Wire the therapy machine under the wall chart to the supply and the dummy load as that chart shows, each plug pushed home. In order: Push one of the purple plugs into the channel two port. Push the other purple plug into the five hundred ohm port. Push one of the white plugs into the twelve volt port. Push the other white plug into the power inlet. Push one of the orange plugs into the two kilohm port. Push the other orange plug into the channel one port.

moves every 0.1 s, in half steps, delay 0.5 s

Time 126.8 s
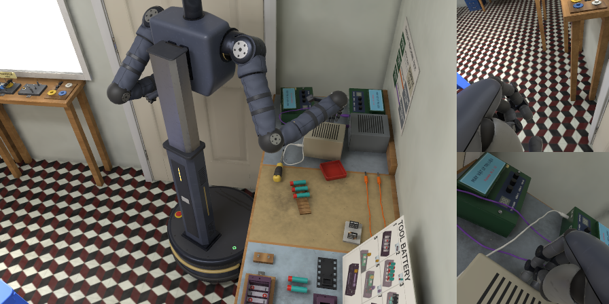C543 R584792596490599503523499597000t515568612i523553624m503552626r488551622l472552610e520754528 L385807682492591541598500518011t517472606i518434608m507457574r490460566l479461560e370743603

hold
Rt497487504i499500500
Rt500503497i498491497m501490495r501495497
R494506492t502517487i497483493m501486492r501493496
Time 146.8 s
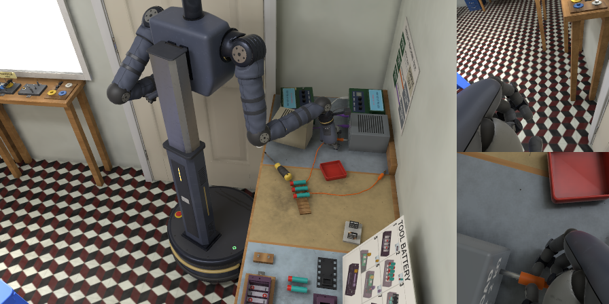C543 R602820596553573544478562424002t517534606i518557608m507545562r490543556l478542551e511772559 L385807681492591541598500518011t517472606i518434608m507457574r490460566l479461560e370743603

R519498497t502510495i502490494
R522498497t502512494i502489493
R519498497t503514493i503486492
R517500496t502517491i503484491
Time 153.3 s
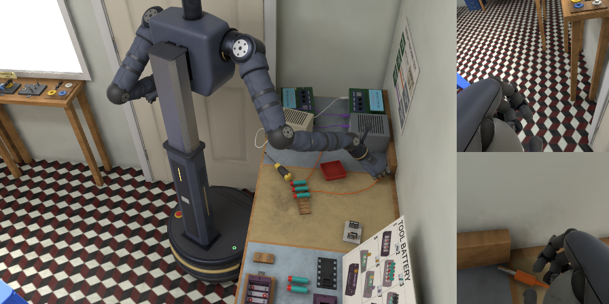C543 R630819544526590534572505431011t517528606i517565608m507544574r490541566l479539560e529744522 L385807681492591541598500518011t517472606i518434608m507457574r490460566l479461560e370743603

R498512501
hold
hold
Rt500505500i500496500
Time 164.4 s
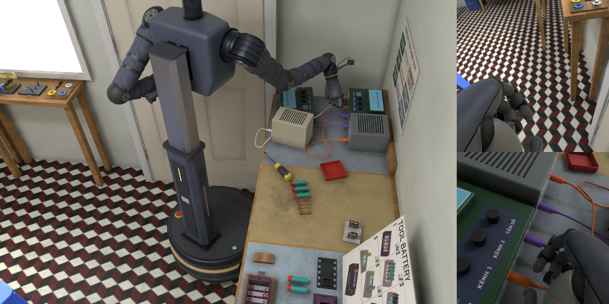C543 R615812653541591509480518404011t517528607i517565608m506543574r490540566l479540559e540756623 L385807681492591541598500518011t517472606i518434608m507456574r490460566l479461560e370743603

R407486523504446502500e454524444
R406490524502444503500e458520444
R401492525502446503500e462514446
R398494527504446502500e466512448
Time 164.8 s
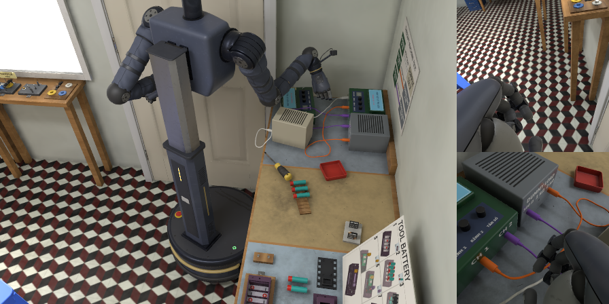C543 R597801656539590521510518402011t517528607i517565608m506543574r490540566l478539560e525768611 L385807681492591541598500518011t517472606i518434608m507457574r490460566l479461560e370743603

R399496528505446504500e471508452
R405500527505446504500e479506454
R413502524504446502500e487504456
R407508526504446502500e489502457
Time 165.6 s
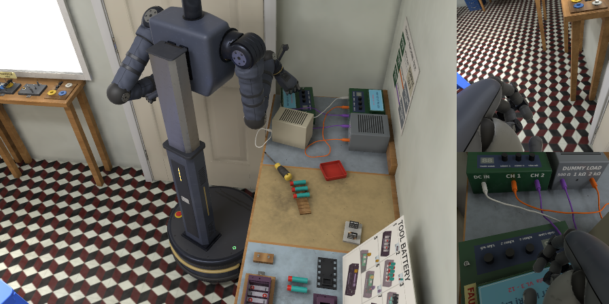C543 R552796667509588546577523441011t517528607i517565608m506543574r490540566l478539560e508776587 L385807681492591541598500518011t517472606i518434608m507457574r490460566l479461560e370743603

R454514511504472502500e527496490
R476506507501484502500
R491502504501494502500
hold
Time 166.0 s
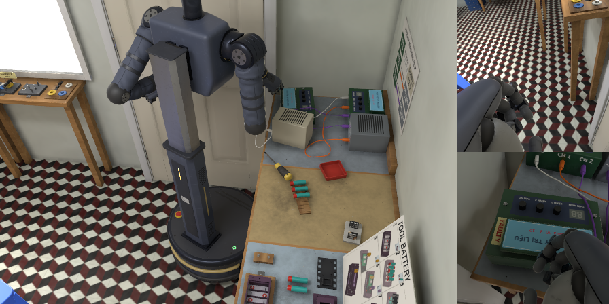C543 R529798673488586549594526476011t517528607i517565608m506543574r490540566l478539560e510776579 L385807681492591541598500518011t517472606i518434608m507456574r490460566l479461560e370743603

hold
hold
hold
Ri500502501
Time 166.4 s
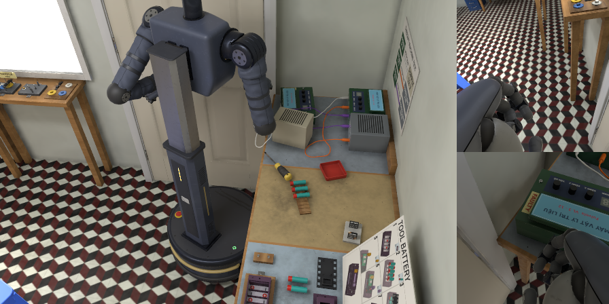C543 R517801676477585547596527498011t517528607i517565608m506543574r490540566l478539560e517774577 L385807681492591541598500518011t517472606i518434608m507457574r490460566l479461560e370743603

Rt501491508i499511504m499500507r500500503
Rt500470515i499532509m498520531r499505523l501498509
Rt498449508i502550503m497558540r496535546l498514537
Rt497449492i504544496m499581522r496577538l493554542
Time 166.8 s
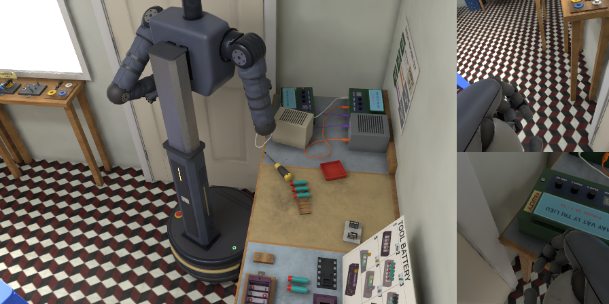C543 R517801676476585547596528499011t517528607i517565608m506543574r490540566l478539560e518774577 L385807681492591541598500518011t517472606i518434608m507457574r490460566l479461560e370743603

Rt495467486i504527491m500560502r498581512l488581515
Rt497484488i503514493m500528493r502547494l493564490
Rt501493493m500511495r502517493l499530482
Rt502498497r501508495l501510490
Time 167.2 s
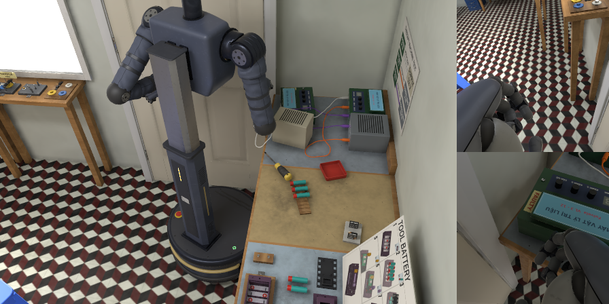C543 R517801676476585547596528499048t518508620i516589616m505553598r490542583l479537567e518774577 L385807681492591541598500518011t517472606i518434608m507457574r490460566l479461560e370743603

R503508501r500506496l500506493
R507528500
R513546498
R516552499
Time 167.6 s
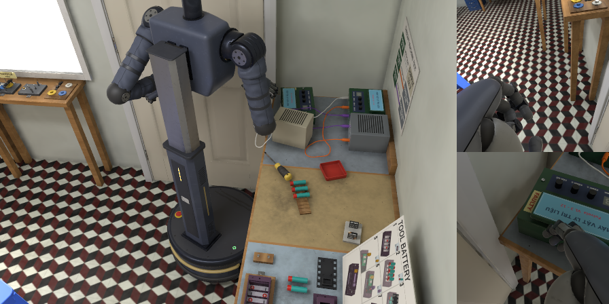C543 R517801676476585548596528499096t513465608i521628608m504626610r487624609l469617592e518774577 L385807681492591541598500518011t517472606i518434608m507457574r490460566l479461560e370743603

R518546498
R518534495e513498491
R523520495499502498500e516496492
R532510493m500505497e516496492
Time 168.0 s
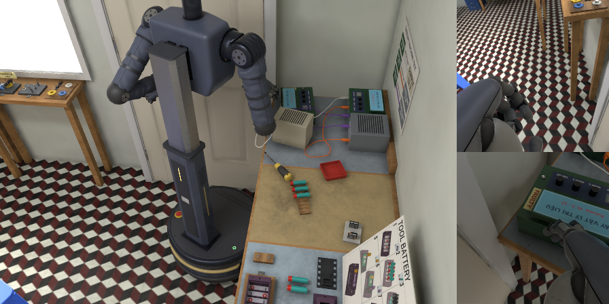C543 R518805676476585547596528499096t515464606i521630607m504630608r488631605l469625584e518774576 L385807681492591541598500518011t517472606i518434608m507457574r490460566l479461560e370743603

R542504491m499507496e521494488
R562504485m499511494e533492481
R578504480m498514492e541488475
R586504477m497516490r499503498e545484473
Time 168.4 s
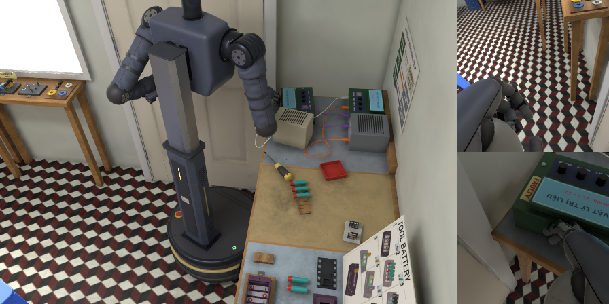C543 R520814676476585547596528499096t515464606i521630607m505625611r488631605l469625583e519774573 L385807681493591541598500518011t517472606i518434608m507457574r490460566l479461560e370743603

R574500475m496514490e540484474
R566498476m495513490
R558498479m494513490
R549498484r500499500
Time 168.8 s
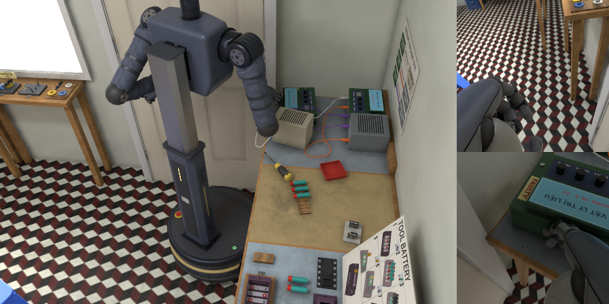C543 R526814675477585547596526499096t515464606i521630607m506622613r488629606l469625583e521773572 L384808681493591541598499518011t517472606i518434608m507456574r490460566l479461560e370743603

R536498486m495512490
R513494491m495511491
R487488492
R463478491498506497500
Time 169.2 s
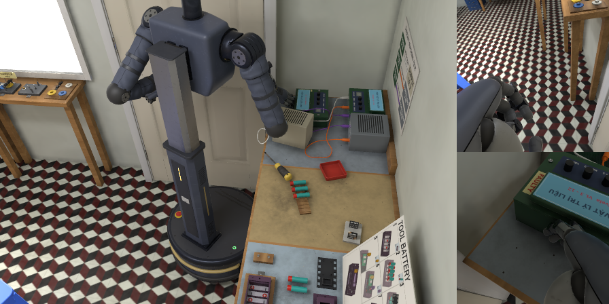C543 R538815671476585547596528500096t515464606i522630607m506629610r487631604l469625583e529771568 L385807681493591541598500518011t517472606i518434608m507457574r490460566l479461560e370743603

R439470488492510496500
R414460478486516493500m502496503e445520522
R401454462480520492500m503491507e436518523
R407460439477522491500m503492507e430514510
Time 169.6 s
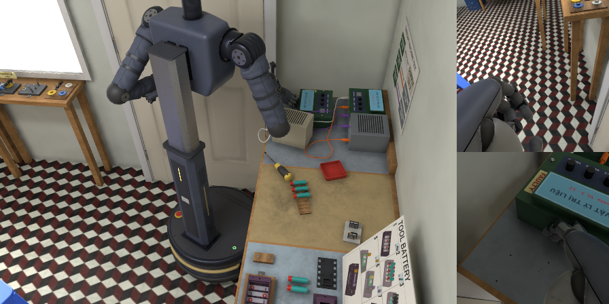C543 R540814670476585547596528499096t515464606i522630607m502632607r487630604l469625583e531770566 L385807681492591541598500518011t517472606i518434608m507457574r490460566l479461560e370743603

R422472418477524491500m502495504e434508491
R442484404478526493500e446500473
R458494408480522494500e454494463
R473500429483516497500e452492464
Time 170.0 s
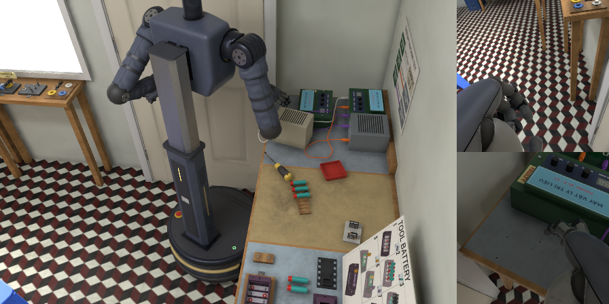C543 R526807665484589542597523488096t515464606i522630607m501637603r487630604l469625583e522773568 L385807681492591541598500518011t517472606i518434608m507457574r490460566l479461560e370743603

R484502453489510498500e455494472
R493500478
R498500494498502501500
hold
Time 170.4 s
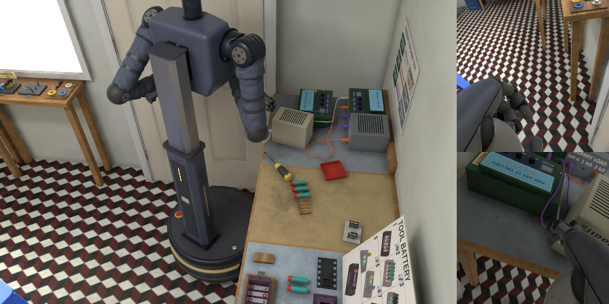C543 R511802647496596529594514468096t515464606i522630607m504631608r487630604l469625583e509774567 L385807681492591541598500518011t517472606i518434608m507457574r490460566l479461560e370743603

hold
R505518497501500497500
R511536491501502497500
R517540486501502497500
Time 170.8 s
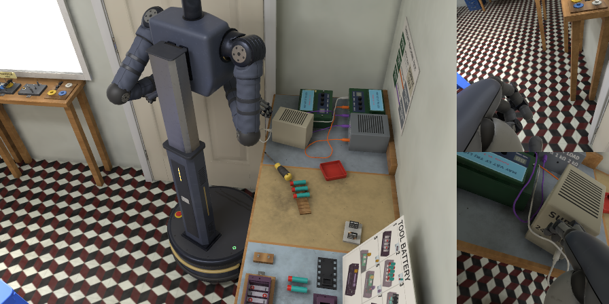C543 R508802638499597523592510462096t515464606i522630607m504630608r487630604l469625583e501773560 L385807681492591541598500518011t517472606i518434608m507457574r490460566l479461560e370744603

R520534487501502497500e499492477
R521522488e491492479
R518510491e491492482
R517502489e492494484
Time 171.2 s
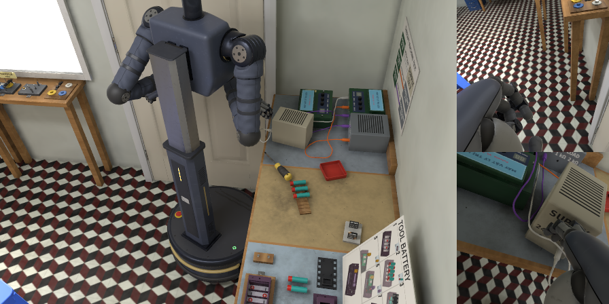C543 R509805637500597523592509461096t515464606i522630607m504630608r487630604l469625583e501773560 L385807681492591541598500518011t517472606i518434608m507457574r490460566l479461560e370743603

R523502485e493492478
R536504479m499505497e496490472
R550506470501498502500m498509495r500502499e510486465
R561506462i499501499m498513493e529484457
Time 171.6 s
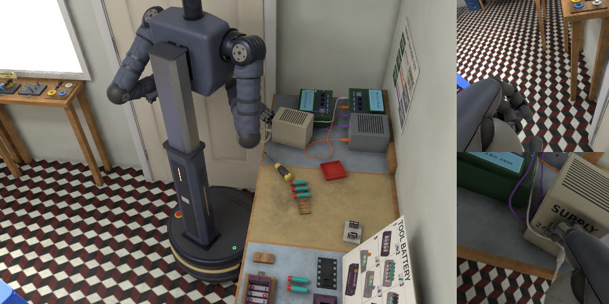C543 R514811635501597524591509460096t515464606i522630607m504629609r487630604l469625583e501771555 L385807681492591541598500518011t517472606i518434608m507457574r490460566l479461560e370743603

R570506456m497517492r499507496l500501500
R570506456503498505500i499504497m497519490r499508495l500501499
R566504459502496503500m497521489r499508495l500501499
R563502461i500505496m497522487r500508494
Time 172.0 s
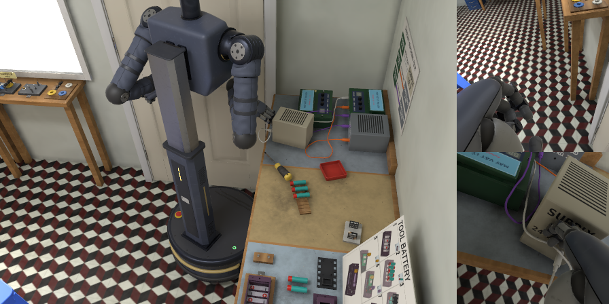C543 R515811633502597523591507460096t515464606i522628608m506620613r488626607l469624584e498770552 L384808682493591541598499518011t517472606i518434608m507457574r490460566l479461560e370743603

R561500465i501505497m498523486r500508494
R556500468501498502500i501505497m498523485e540478466
R551500471502496499500m498524483r500507494
R544498476i501504497m500522483r500505496
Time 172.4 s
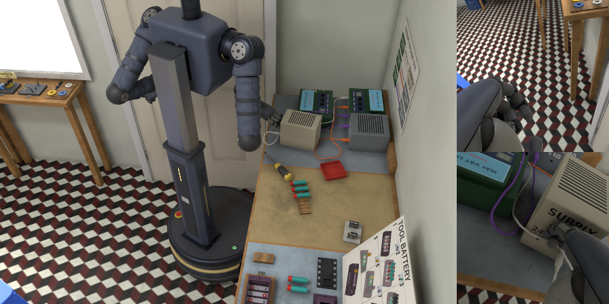C543 R524811627502597523592508461096t515464606i520627609m504620613r487627607l469625584e502767545 L384807682493591541598500518011t517472606i518434608m507457574r490460566l479461560e370743603

R541496478i501503498m501521484
R539496479499498498500m501521483
R538496482499496498500m502521483r501502498
R534496487r501501499
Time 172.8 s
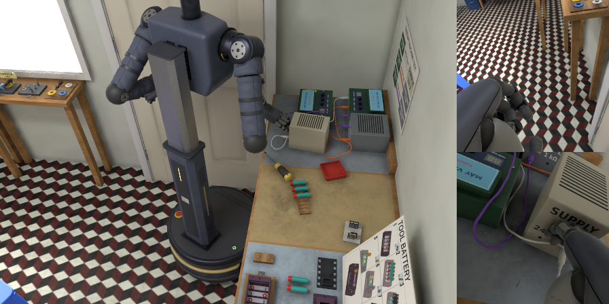C543 R531812621501597524592509462096t515464606i520630607m502627611r487632604l469625583e507763539 L384807682493591541598500518011t517472606i518434608m507457574r490460566l479461560e370743603

Rm503521483r501500500
Ri501501499m504520483r500498502
Rr500496503
Ri500499501m505518485
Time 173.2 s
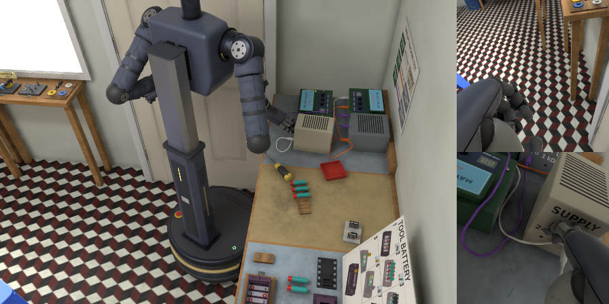C543 R535812618500597524593509463096t515464606i521631606m501629610r487634602l469625583e510761535 L384807682493591541598500518011t517472606i518434608m507457574r490460566l479461560e370743603

Rt500501502i500496503m505512491r500497503l501498502
R503490501t500508508i499488510m503493507r500489509l503491510
R483486507499498498500t500512510i500486511m502488510r500488510l502491510
R469484497493498504500t500511508i500487510m501486510r500487509l501491509
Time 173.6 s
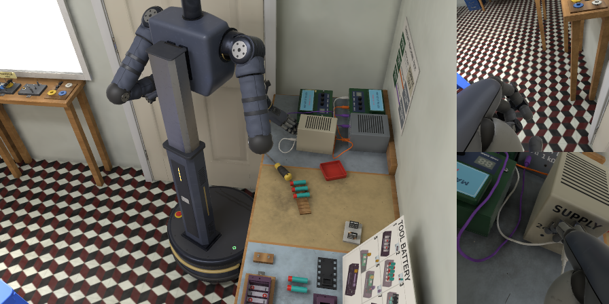C543 R536812617499597524593510464096t515464606i522632605m501632608r488634603l469625583e512760534 L385807681492591541598500518011t517472606i518434608m507457574r490460566l479461560e370743603

R466484477484500513500t500508504i500487508m500485509r500488508l500489509e494502499
R474484446474500522500t500504503i500487508m500487508r500488507l500489508e507490486
R484482415465498530500t500503502i500487506m500488506r500488505l501490507e516478473
R504482397460498534500t500503502i500488503m500487503r500488502l501490506e527470461
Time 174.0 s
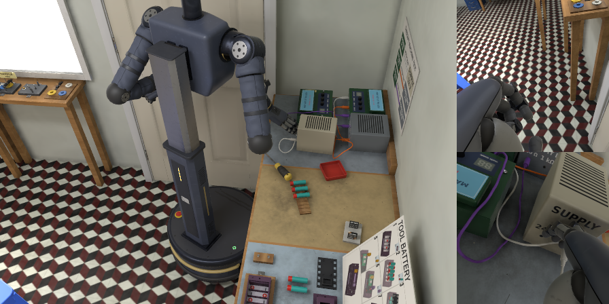C543 R536811618500597524593509463096t515469611i521624612m504630611r488625610l471620590e511760534 L385807681492591541598500518011t517472606i518434608m507457574r490460566l479461560e370743603

R522482392461496535500t500505503i500491502m500488501r500488501
R542484396478490536500t500509504i500488500m500488500r500488500l500493504
R557486405500484536500t500513504i500489500m500488500r500488500l500490504e550388412
R569486412511480536500t500513503i500490500m500488500r500489500l500491503e548370416
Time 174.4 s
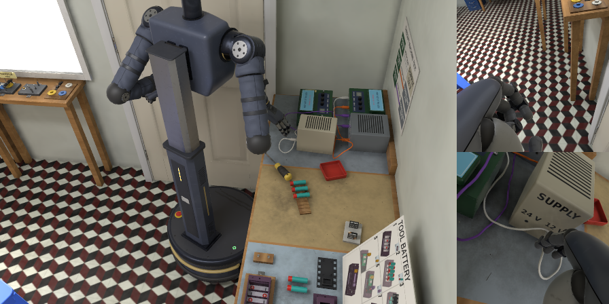C543 R529808609488599510591515462096t515479618i521607623m504610624r488609620l471606601e510760534 L385807681492591541598500518011t517472606i518434608m507457574r490460566l479461560e370743603

R582488417515480533500t500510501i500489500m500488500r500488500l500490502e520392439
R586490419515480533500t500513500i500489500m500488500r500490500e481446467
R578492422517478537500t500511500i500496500m500495500r500495500l500495500e466496492
R554496433520474530500t500511500i500497500m500496500r500497500l500496500e462522504
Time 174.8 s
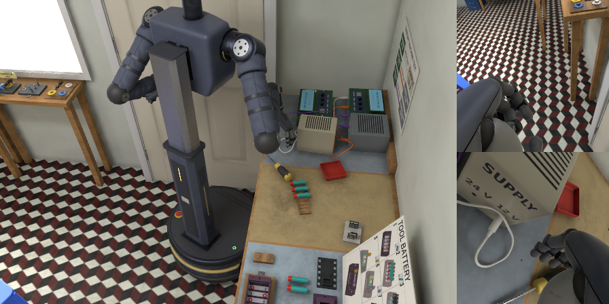C543 R535804585462592489587532463091t515487622i521591626m504594625r488593622l472596607e516749523 L385807681492591541598500518011t517472606i518434608m507457574r490460566l479461560e370743603

R516504451521468510500t500512500l500496500e434528505
R477514469522464490500t500507500i500494499m500497499e393526506
R445522486525464476500t500501500i500499500m500499500l500499500e357518513
R425524499526464471500t500504500i500499500m500499500e337512529
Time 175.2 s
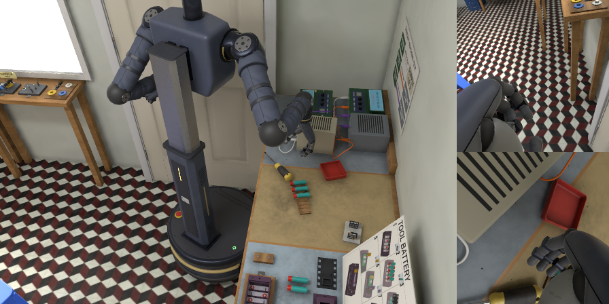C543 R551801567440579491579558481060t515503624i521578626m504579625r488578622l472584610e520728509 L385807681492591541598500518011t517472606i518434608m507457574r490460566l479461560e370743603

R415526506525464472500t501517498i500493499m500496500e343488531
R423526510520468475500t500503500i500501500m500501500e373468526
R443520509514478481500t500497500e406476528
R464512504509486489500e433492530
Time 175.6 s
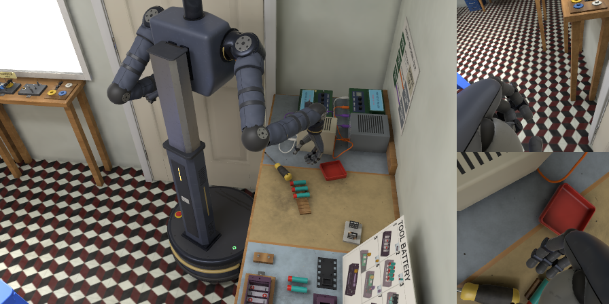C543 R553803557439579489578562510045t515515624i521574625m504576625r488577622l472579609e505733510 L385807681492591541598500518011t517472606i518434608m507457574r490460566l479461560e370743603

R485506503i500502500
R496502501502498499500
R500500500
hold
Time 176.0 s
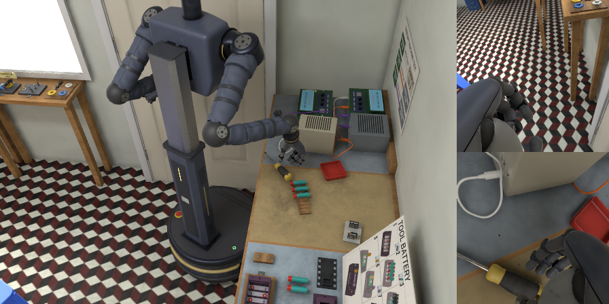C543 R536809558459591491582542539037t515522624i521573625m504575625r488577622l472579609e473731515 L385807681492591541598500518011t517472606i518434608m507457574r490460566l479461560e370743603

R502506496501500497500
R505524489501500487500
R507538486501498483500
R505538489501498487500
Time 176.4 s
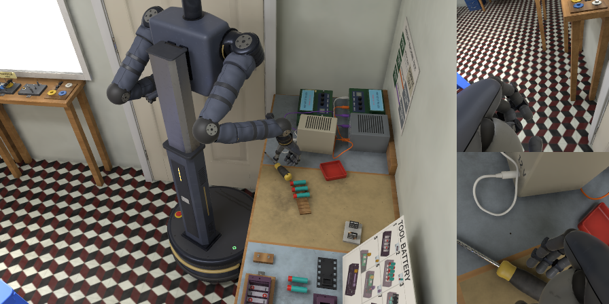C543 R533810559462592492582537544044t515518624i521576625m504577625r488577622l472579609e465730519 L385807681492591541598500518011t517472606i518434608m507457574r490460566l479461560e370743603

R506534494500500493500
R503530498
R500524500
R500512500
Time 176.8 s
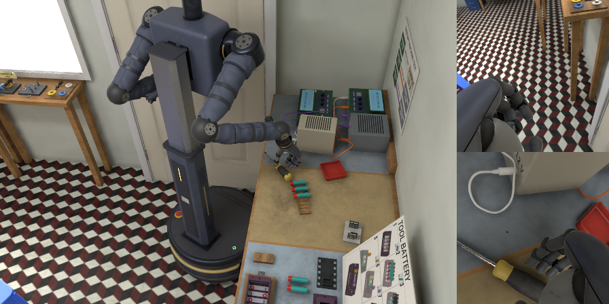C543 R534814557468594492584532544044t515517624i521576625m504577625r488577622l472579609e463730520 L385807681492591541598500518011t517472606i518434608m507456574r490460566l479461560e370743603

hold
hold
Rt500507500i500493500m500493500r500493500l500494500
Rt500512500i500488500m500488500r500488500l500489500
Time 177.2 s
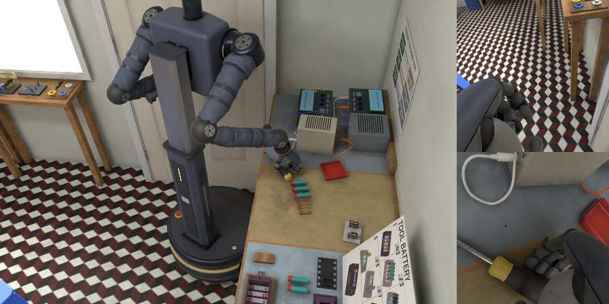C543 R535821556472596492585528545044t515517624i521576625m504577625r488577622l472579609e463732523 L385807681492591541598500518011t517472606i518434608m507457574r490460566l479461560e370743603

Rt500502500i500499500m500499500r500495500l500494500
Rt500505499i500498499m500500499r500496500l501495500
Rt501510498i500496499m500500499
Rt501512498i500493499m500496500r500497500l500496500
Rm500497500r500497499
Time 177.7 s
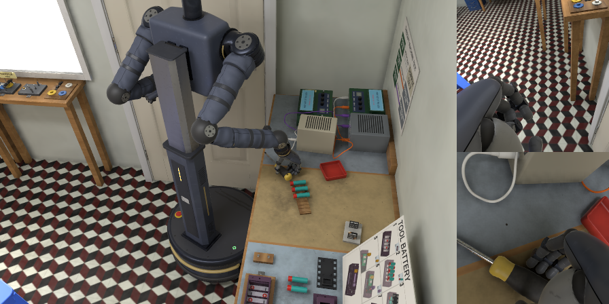C543 R535822556472596492585528545041t515519624i521574625m504575625r488575622l472578610e463733523 L385807681492591541598500518011t517472606i518434608m507457574r490460566l479461560e370743603

Ri499493499m500497500r500496499
R500500500500502500500t501511498m500497499
R498500501500506500500r500497499
R498500501500510500500
